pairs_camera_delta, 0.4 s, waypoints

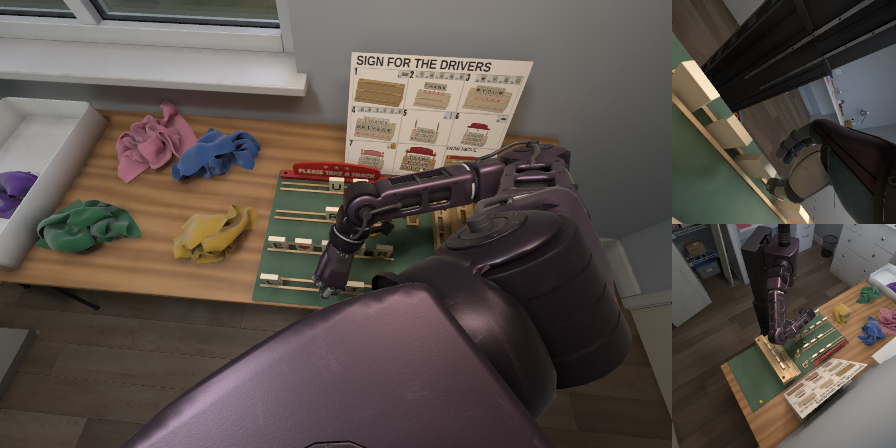R -19 115 572, -37 33 87, -11 91 -39, 26, tips 12 20 104, 19 58 105, 5 58 105, -8 34 55, -18 33 50. Base. Head -32 64. Camera 655, 0 -44 -90

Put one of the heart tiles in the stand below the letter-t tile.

position x=+0 y=+15 z=+27 rotation rx=+1.3 ry=+0.1 rz=-0.4 thumb thumb_x=+0 thumb_y=+0 thumb_z=+0 index index_x=+0 index_y=+0 index_z=+0 middle middle_x=+0 middle_y=+0 middle_z=+0 little little_x=+1 little_y=+0 little_z=-1 | base forward=+0 left=+0 turn_left=+0.0
